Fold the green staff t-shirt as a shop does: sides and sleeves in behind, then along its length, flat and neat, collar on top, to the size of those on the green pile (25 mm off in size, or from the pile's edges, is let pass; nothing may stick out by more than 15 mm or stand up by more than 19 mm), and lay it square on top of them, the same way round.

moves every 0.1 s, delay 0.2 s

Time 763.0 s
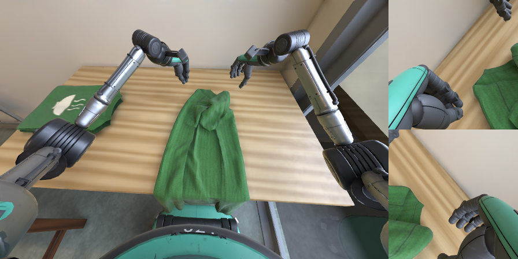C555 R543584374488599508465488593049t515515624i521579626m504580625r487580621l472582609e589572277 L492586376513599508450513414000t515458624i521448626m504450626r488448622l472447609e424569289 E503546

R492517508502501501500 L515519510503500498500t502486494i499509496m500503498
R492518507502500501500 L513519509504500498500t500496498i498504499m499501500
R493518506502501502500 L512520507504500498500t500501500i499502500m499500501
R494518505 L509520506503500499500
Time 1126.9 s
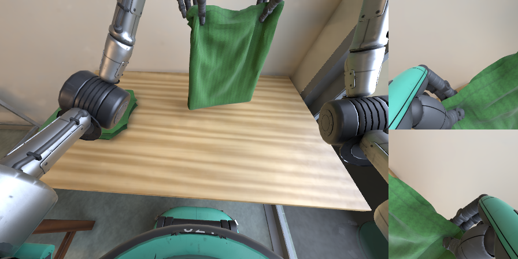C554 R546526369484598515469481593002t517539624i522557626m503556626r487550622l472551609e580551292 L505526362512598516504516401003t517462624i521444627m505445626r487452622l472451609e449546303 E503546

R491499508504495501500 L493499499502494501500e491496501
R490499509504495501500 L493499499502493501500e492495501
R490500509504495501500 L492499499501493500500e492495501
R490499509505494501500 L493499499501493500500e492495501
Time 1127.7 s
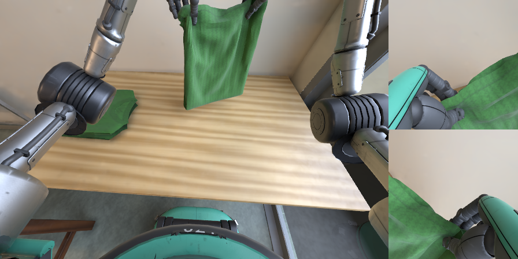C554 R538526377478595523456469584001t517540624i522557626m503556626r487550622l472551609e576551294 L499526361507597523523521405003t517462624i521444627m505444626r487452622l472451609e443542304 E503546

R488499510505494502500 L493499500501492500500e491488501
R488500510505494502500 L493499500502492500500e486485500
R487500510505493502500 L493498500502491501500e485479500
R486499510505493502500e497496502 L493498499502491501500e486477500
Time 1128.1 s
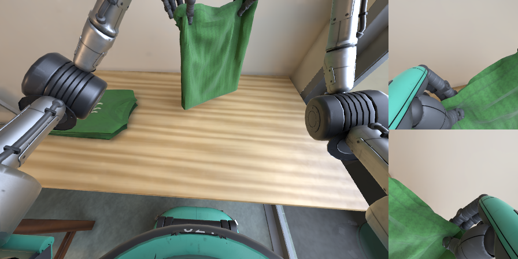C554 R533526382474593526449463578001t517540624i522557626m503556626r487550622l472551609e573550295 L496526362504597526533523409003t517462624i521444627m505444626r487452622l472451609e439538304 E503546

R487500510504493502500e501494501 L493499500501492501500e487478499
R488499510504494503500i497473487e500493501 L493499500501492501500e489478498
R487499510504494503500e498494502 L493498501502492501500e491478497
R486499509505494503500l501499500e499493502 L494498500502492500500e493479498
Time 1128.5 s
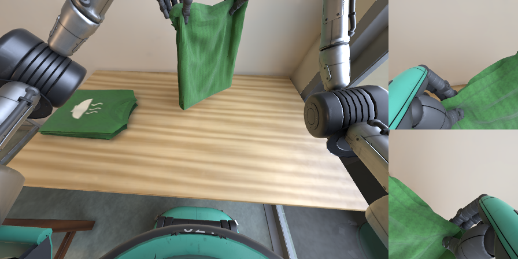C554 R527526386468590529443457570001t518540624i522557626m503556626r487550622l472551609e572548296 L493526362499596528544525414003t517462624i521444627m505444626r487452622l472451609e433529304 E503546

R487500509504494502500e501492502 L494499500501492500500e495480497
R488499509504494503500e500490502 L495498500501492501500e497480497
R488500509504494503500r500498500e496492503 L494499500501492501500e498482497
R488498508504494503500 L495498501502493501500e497483496
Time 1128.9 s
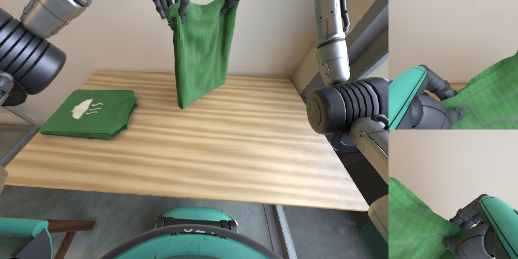C554 R521526390463588531438452562001t518540624i522557626m503556626r487550622l473550609e572544296 L490526362495595530553528420003t517462624i521444627m505444626r487452622l472451609e431520303 E503546

R487500507503494503500i497473487 L495499501501493501500e499483496
R488499508504495503500 L495498501501493501500e501482496
R488499508504495502500 L496498500501493501500e503486497
R490500507503495502500 L496499500501494501500m500515492e501488497
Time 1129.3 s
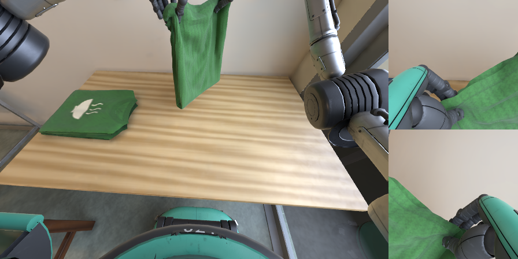C554 R516525394457584532436446555001t518540624i521557626m503556626r487549622l473550609e568542298 L488526363491595531561530426003t516462624i521444627m505444626r487452622l472451609e431513301 E503546

R490498506503495503500 L497499501501494501500e503486496
R491500505502496503500 L496499501501494501500
R491499505502496502500 L497498501501495501500e504492498
R492499505502497502500t503539477 L498499500501496501500e502491497
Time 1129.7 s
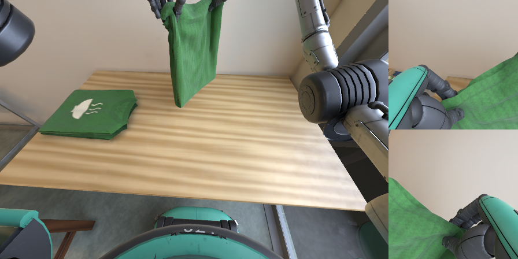C554 R512525397452581532434442548001t518540624i521558627m503556626r487549622l473550609e564538299 L486525364487594531566532432003t517462624i521445627m508444626r487452622l472451609e432508300 E503546

R492499504502497501500 L498499500501496501500
R493499504502497501500 L498499500501496500500e504492498
R494499503501497501500 L498499501500497500500e504492498
R496499502501498501500 L498499501500497500500e502492497
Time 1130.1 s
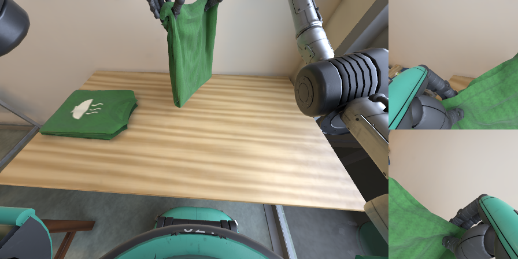C554 R508525399448580531433440543001t518541624i521558627m503556626r487549622l473550609e560533299 L485525364484594531570533437003t516462624i522445627m508444626r487452622l472451609e433506299 E503546

R497499501501499501500 Le502495498
R498499501
hold
hold
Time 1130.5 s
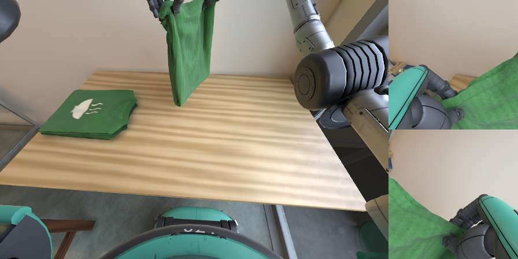C554 R507525400447579531433438542001t518540624i521558627m503556626r487549622l473550609e558531299 L485525364483594531571533438003t516462624i522445627m508444626r487452622l472451609e434503298 E503546

hold
hold
hold
hold
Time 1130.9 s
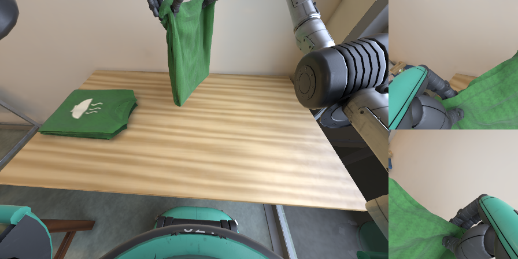C554 R507525400447579531433438542001t518540624i521558627m503556626r487549622l473550609e558530299 L485525364483594531571533438003t516462624i522445627m508444626r487452622l472451609e434503298 E503546

R501499499
R501499499
hold
hold
